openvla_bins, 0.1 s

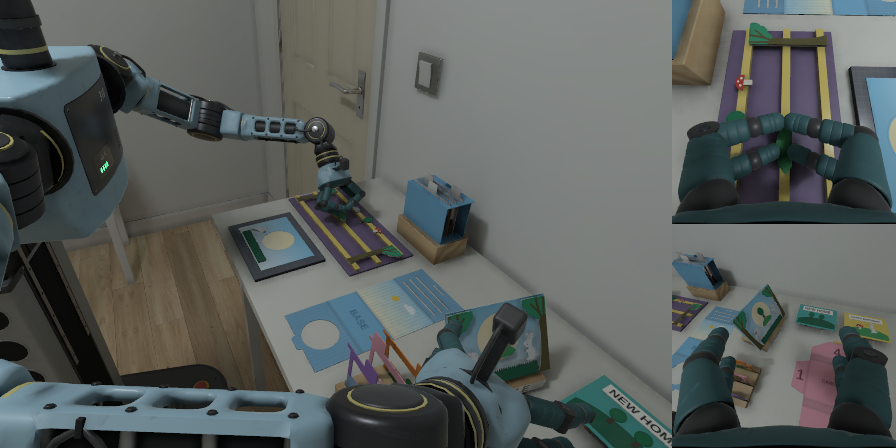R 162 154 392, 61 11 78, 68 42 -60, 112, tips 19 -66 131, 19 66 131, -19 66 131, -19 -66 131. L 23 -20 1005, 29 96 -6, -89 24 -40, 0, tips 19 7 108, 19 -7 108, -19 -12 110, -19 12 110. Base. Camera 565, 3 -83 -56

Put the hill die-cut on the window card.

128 128 128 128 128 128 255 128 128 128 128 128 128 128 128 128 128 128 128 123 128 125 128 128 128 0 128 128 128 128 128 128 128 128 128 128 128 128 128 128 128
